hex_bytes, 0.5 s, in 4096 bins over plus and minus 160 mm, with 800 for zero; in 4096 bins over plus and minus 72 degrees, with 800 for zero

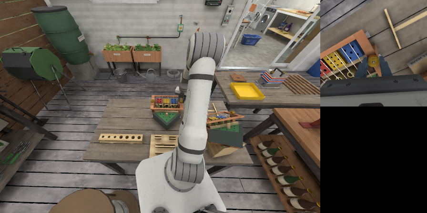R 173 638 601, 1 100 1, 91 -1 -41, 29. Base. Head -17 50. Camera 789, 0 76 65, 100 0 0

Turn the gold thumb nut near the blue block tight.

7FD7FE804804803E5AC65800800800800800
